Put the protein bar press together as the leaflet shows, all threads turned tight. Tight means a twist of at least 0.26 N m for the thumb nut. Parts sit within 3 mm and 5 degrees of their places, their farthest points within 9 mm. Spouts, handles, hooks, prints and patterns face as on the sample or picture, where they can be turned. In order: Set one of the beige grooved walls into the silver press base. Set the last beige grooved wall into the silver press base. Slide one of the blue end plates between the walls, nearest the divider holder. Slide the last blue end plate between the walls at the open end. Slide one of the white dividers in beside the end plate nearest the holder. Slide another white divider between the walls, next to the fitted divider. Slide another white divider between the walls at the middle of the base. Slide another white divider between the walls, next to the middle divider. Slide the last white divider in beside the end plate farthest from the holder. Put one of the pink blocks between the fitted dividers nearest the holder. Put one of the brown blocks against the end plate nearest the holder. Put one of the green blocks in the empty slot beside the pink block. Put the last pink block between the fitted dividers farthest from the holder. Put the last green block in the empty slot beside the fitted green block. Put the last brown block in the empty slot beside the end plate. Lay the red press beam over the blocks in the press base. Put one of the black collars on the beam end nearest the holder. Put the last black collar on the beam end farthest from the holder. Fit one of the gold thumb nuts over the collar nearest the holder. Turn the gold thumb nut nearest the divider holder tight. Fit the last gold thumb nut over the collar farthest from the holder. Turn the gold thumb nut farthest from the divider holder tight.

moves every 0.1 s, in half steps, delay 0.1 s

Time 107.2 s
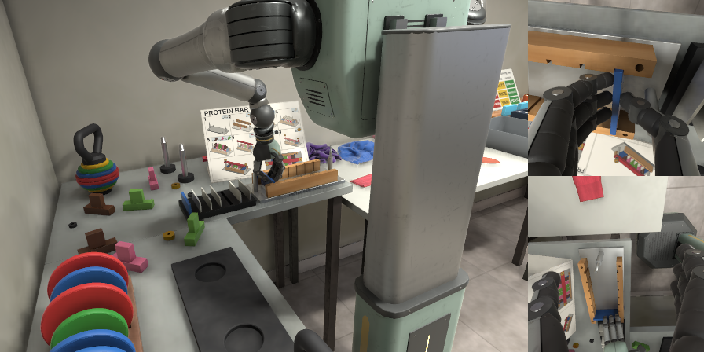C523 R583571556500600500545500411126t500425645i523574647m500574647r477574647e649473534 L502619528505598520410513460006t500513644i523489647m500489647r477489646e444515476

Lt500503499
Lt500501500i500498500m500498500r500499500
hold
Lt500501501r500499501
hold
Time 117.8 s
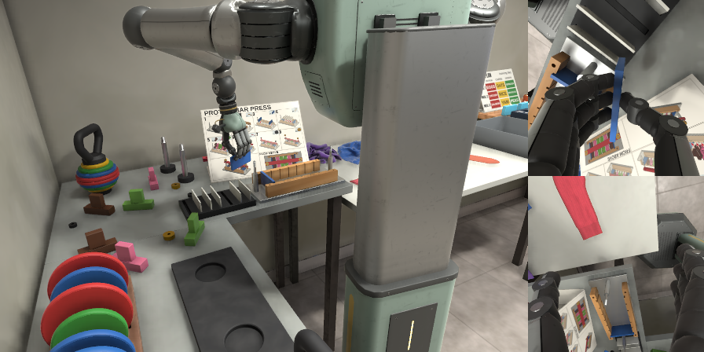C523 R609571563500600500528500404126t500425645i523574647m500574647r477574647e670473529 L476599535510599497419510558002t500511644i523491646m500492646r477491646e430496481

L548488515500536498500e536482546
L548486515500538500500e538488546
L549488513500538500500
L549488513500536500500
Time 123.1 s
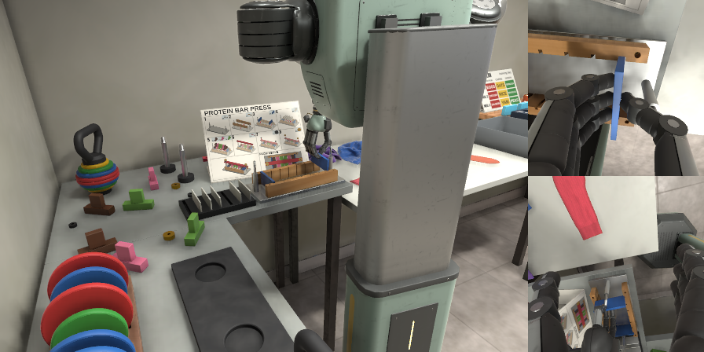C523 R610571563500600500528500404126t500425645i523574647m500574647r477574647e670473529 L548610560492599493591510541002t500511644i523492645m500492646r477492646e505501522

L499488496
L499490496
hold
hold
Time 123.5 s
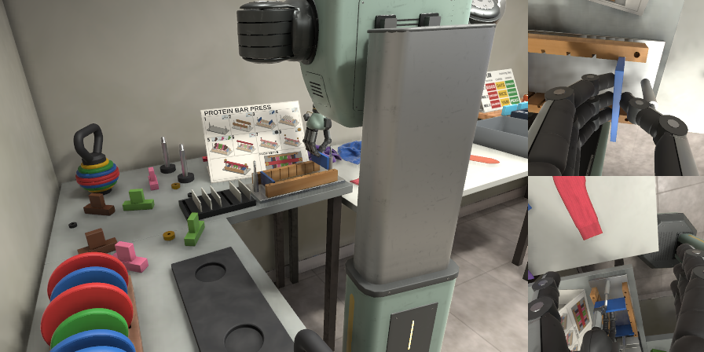C523 R609571563500600500528500404126t500425645i523574647m500574647r477574647e670473529 L548609560492599493591510540002t500511644i523491646m500492646r477492646e504500522

hold
hold
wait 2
L497498495
hold
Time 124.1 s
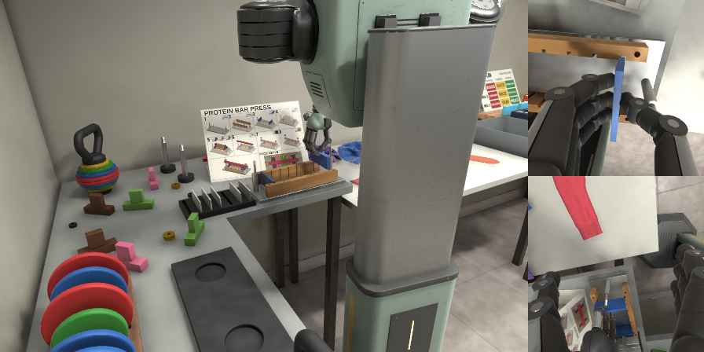C523 R610571563500600500528500404126t500425645i523574647m500574647r477574647e670473529 L548608560492599493591510540002t500511644i523491646m500492646r477492646e504500522

hold
Lm500520489
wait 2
L500498498498498498500
L500500498
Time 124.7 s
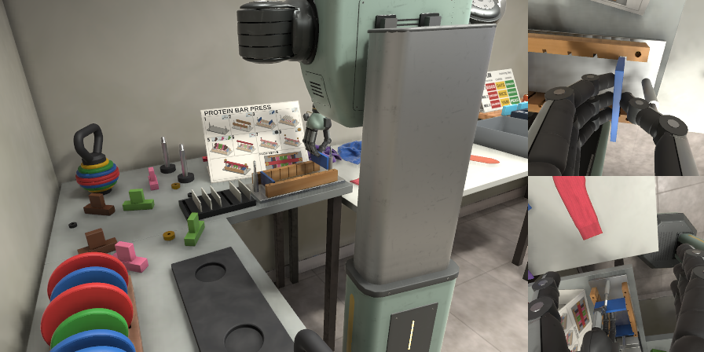C523 R610571563500600500528500404126t500425645i523574647m500574647r477574647e670473529 L548608560492599492591510540002t500511644i523492646m500492646r477492646e504500522

L500504498
L499506496
L499508496
L498508498
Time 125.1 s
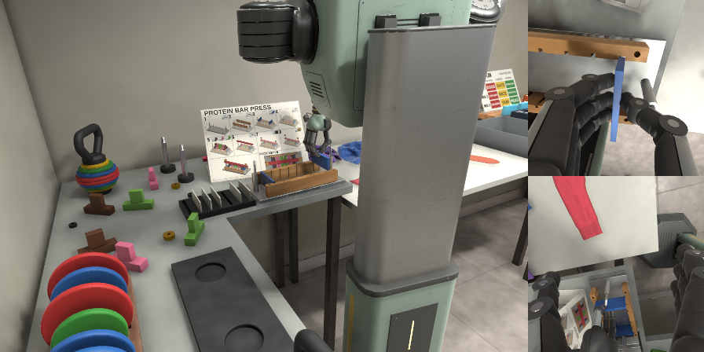C523 R610571563500600500528500404126t500425645i523574647m500574647r477574647e670473529 L548610560493599492591510541002t500511644i523492646m500492646r477492646e504501522

L498504498
hold
hold
L497508495
L497520495
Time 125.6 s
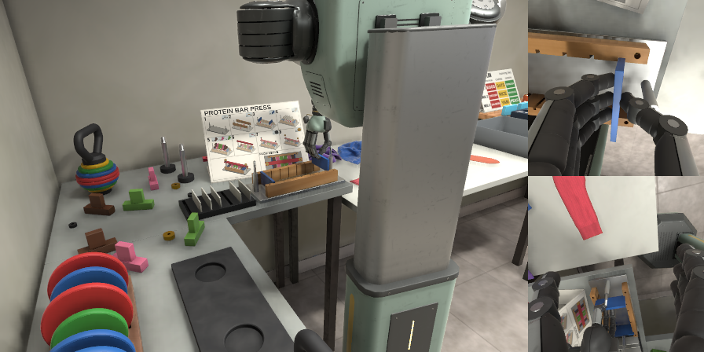C523 R610571563500600500528500404126t500425645i523574647m500574647r477574647e670473529 L548611560493599492591510541002t500511644i523492646m500492646r477492646e504502522

L499532496
L498536498
L498530498
L498518498
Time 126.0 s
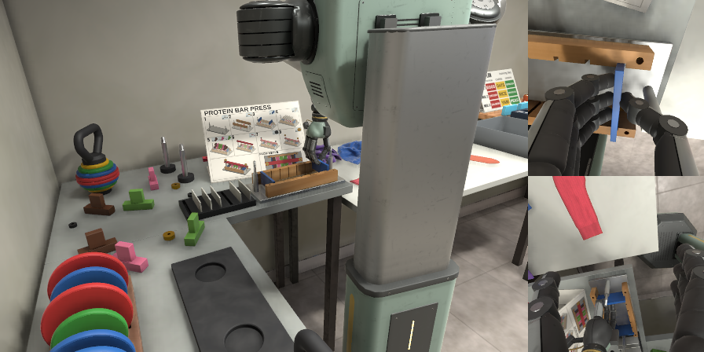C523 R610571563500600500528500404126t500425645i523574647m500574647r477574647e670473529 L548617560493599491591510541002t500512644i523492646m500492646r477492646e506506522

L497508495
L497502495t500479490i500511496m500516492r500513494
Lt500493497i500504499m500506498r500504498
Lt500501500i500499500m500499500r500499500
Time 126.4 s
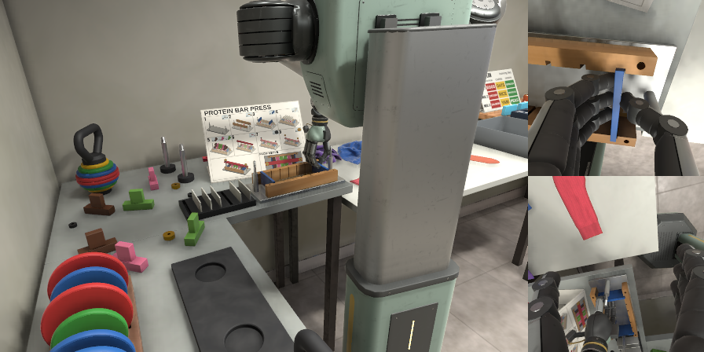C523 R610571563500600500528500404126t500425645i523574647m500574647r477574647e670473529 L548620560493599492591509541002t500512644i523491646m500492646r477492646e506508522

hold
Li500499500m500499500r500499500
L498500498t500500499i500499500m500499500r500499500
Lt500502500i500497500m500497500r500497500
Lt500503500i500496500
Lt500503500i500498500
Li500499500
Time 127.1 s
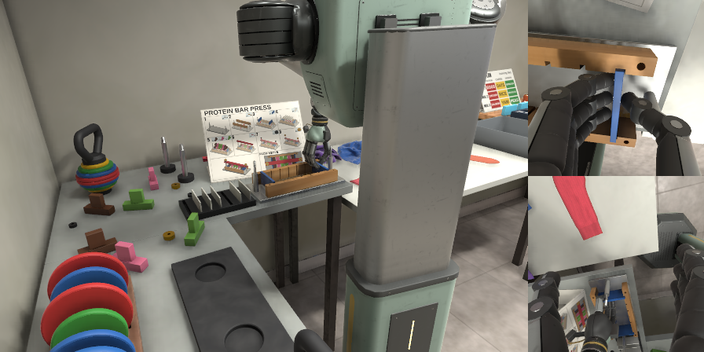C523 R610571563500600500528500404126t500425645i523574647m500574647r477574647e670473529 L548620560493599492591510541009t500515644i523488646m500488646r477488646e507508522

Lt500501500i500499500m500498500r500498500
Li500498500m500497500r500497500
hold
hold
hold
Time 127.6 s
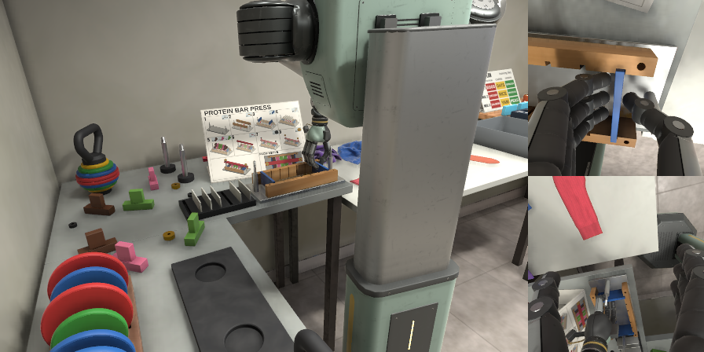C523 R610571563500600500528500404126t500425645i523574647m500574647r477574647e670473529 L548620560493599492591510541014t500517644i523485646m500485646r477485646e507508522

L499486496
L495470493m500501500r500501500
L476452482t500499500e461472502
L456440469t500495498i500502499m500503499r500503499e431464500
L434444456502500498500t500501500i500499500m500500501r500501500e406458493
